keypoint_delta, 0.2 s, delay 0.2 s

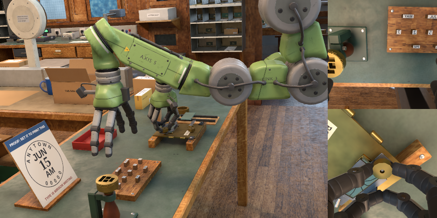R -38 472 1286, -10 97 20, -89 1 -46, 17, tips 19 -16 146, 18 17 146, -18 6 142, -18 -5 142. L -146 350 879, 0 100 0, 33 0 94, 126, tips 18 74 147, 18 -74 147, -18 -74 147, -18 74 147. Base. Camera 535, -2 30 95, 100 7 0

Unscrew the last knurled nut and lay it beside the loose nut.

R505499508442501463503501453t500513495i500480492m500492497r500508497 L500500500500500499500500499 B500500500
